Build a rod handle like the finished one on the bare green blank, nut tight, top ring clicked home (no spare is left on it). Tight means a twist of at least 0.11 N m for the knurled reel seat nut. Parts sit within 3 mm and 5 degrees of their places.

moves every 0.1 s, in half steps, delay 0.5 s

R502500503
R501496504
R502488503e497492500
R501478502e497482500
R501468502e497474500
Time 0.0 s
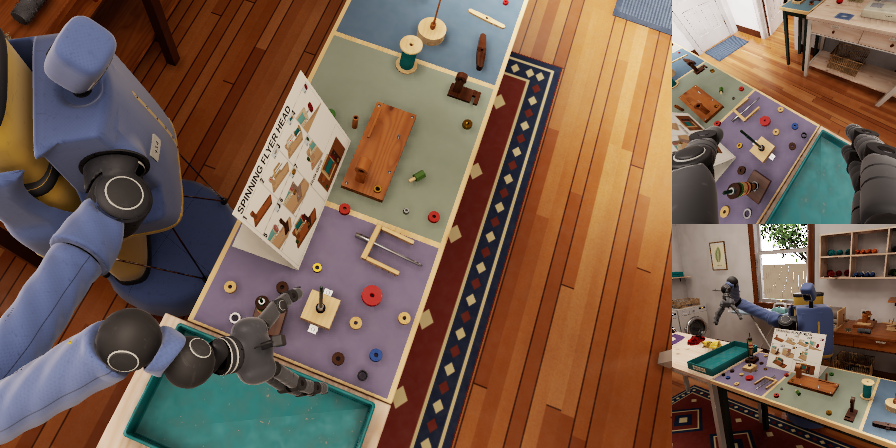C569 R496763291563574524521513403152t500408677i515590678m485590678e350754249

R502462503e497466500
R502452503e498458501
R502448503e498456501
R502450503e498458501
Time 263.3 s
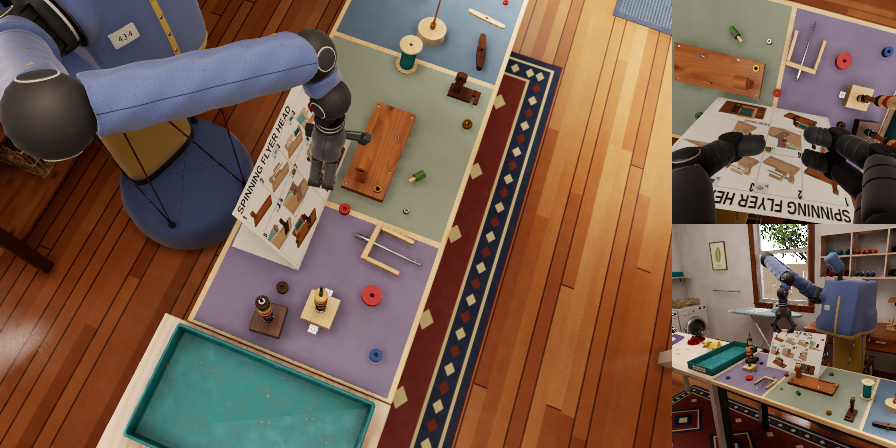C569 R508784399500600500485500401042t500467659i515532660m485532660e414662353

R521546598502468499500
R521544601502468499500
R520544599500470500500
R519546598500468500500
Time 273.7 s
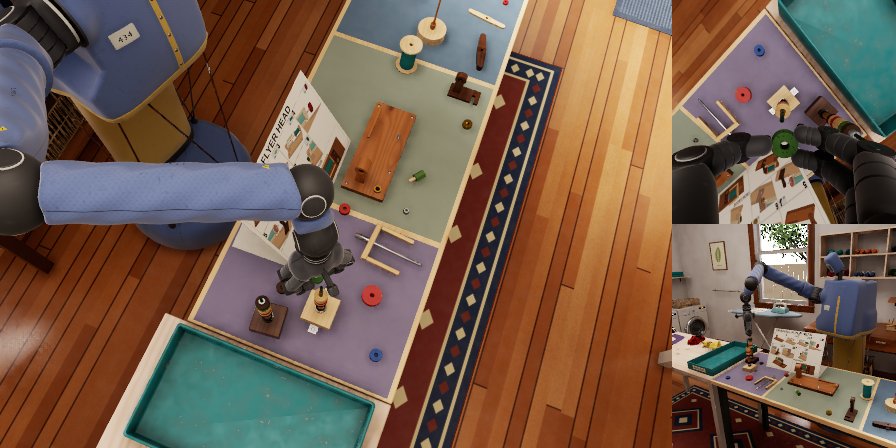C569 R501789330500600500408500462022t500475658i515520660m485520660e394678330

R498496504
R500498503t500504499m500496498
R505508494t500506497i500495497m500495497
R512518486t500507497m500494497
R514524485i500494498
R512526489
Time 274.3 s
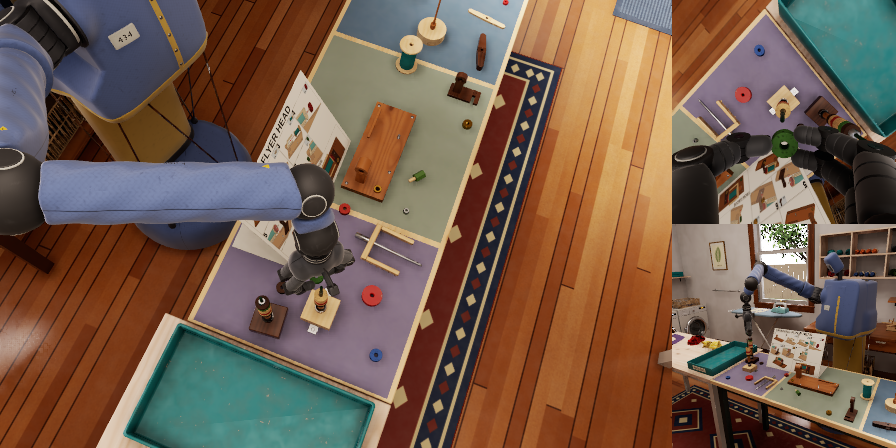C569 R502789330500600500408500462022t500475659i515520660m485519660e394678330

R506524495
R501522502
R500530503
R500536503e508520494
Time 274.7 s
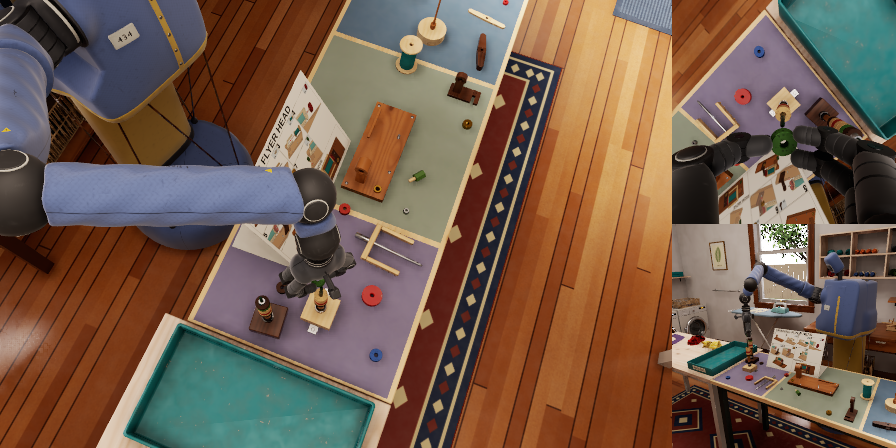C569 R503792328500600500408500461021t500475659i515519660m485519660e397681330

R500532503
R501522504
R501516504
R501516504
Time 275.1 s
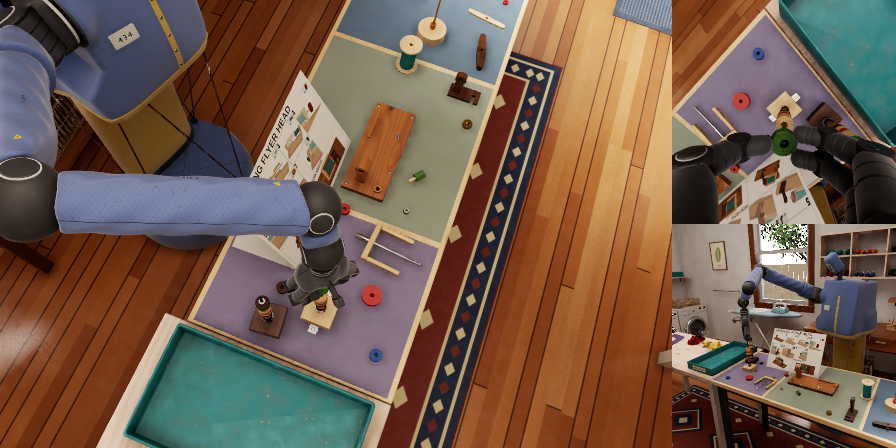C569 R504799326500600500408500461021t500476659i515519660m485519660e398684329

R501524504
R501528504
R501526504
R501520504
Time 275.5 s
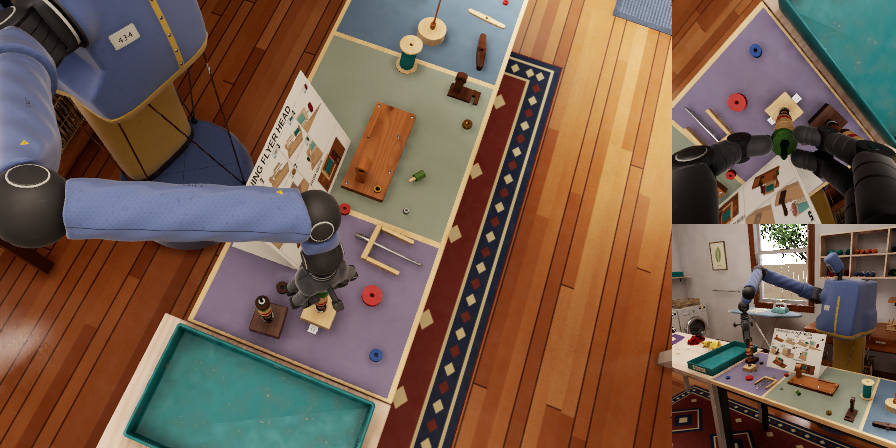C569 R504805326500600500408500462021t500476659i515519660m485519660e399686328

R501510504
hold
hold
hold
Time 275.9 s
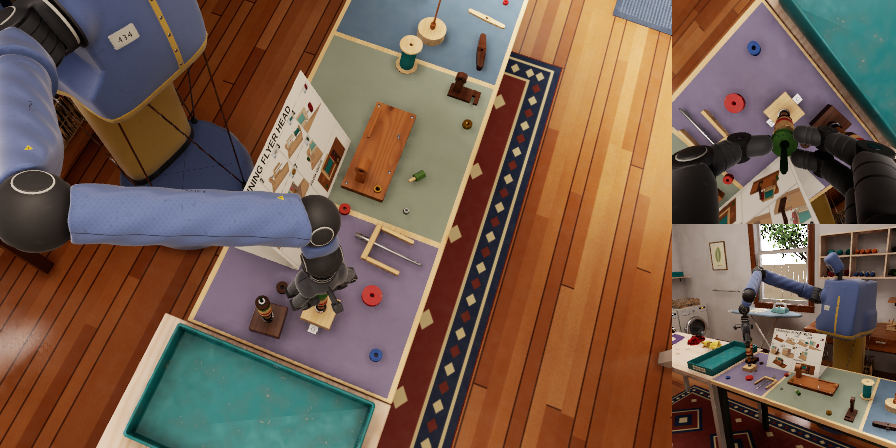C569 R504810326500600500408500462021t500476658i515519660m485519660e400690327

hold
hold
hold
hold
